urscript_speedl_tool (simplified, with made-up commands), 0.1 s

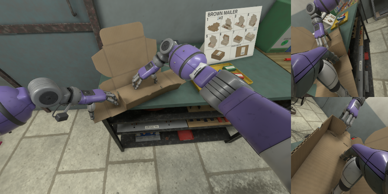R 0 445 451, -7 99 13, -93 -2 -35, 96, tips 15 -14 122, 21 104 125, 4 106 125, -13 107 122. L -183 430 276, 6 100 4, -79 7 -61, 96, tips 15 12 123, 21 -106 124, 4 -106 126, -13 -107 121. Base. Head -5 51. Camera 459, 0 78 63, 100 0 0

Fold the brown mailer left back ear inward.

right: speedl(in_tool([0.000, 0.000, 0.000, 0.00, 0.00, 0.00]), a=5)
right: rq_move(18)
right: set_thumb([0.000, 0.000, 0.000])
right: set_index([0.000, 0.000, 0.000])
right: set_middle([0.000, 0.000, 0.000])
right: set_ring([0.000, 0.000, 0.000])
left: speedl(in_tool([-0.078, 0.056, -0.026, -0.05, 0.34, -0.60]), a=5)
left: rq_move(0)
left: set_thumb([0.000, 0.000, 0.000])
left: set_index([0.000, 0.000, 0.000])
left: set_middle([0.000, 0.000, 0.000])
left: set_ring([0.000, 0.000, 0.000])
set_base([0.000, 0.000, 0.00])
set_head([0.00, 0.00])
